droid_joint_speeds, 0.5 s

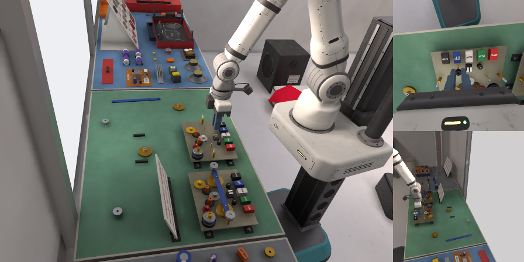R joints 14 20 136 -1 24 -3, 403 -86 69, -1 0 -100, 18 98 0, 12. Torso joints 531. Base. Camera 852 659 730, -35 -69 -63, -92 37 10

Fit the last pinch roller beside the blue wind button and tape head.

[0.00, 0.03, 0.00, 0.00, -0.03, 0.00, 1.00, 0.000, 0.000, 0.000, 0.000]
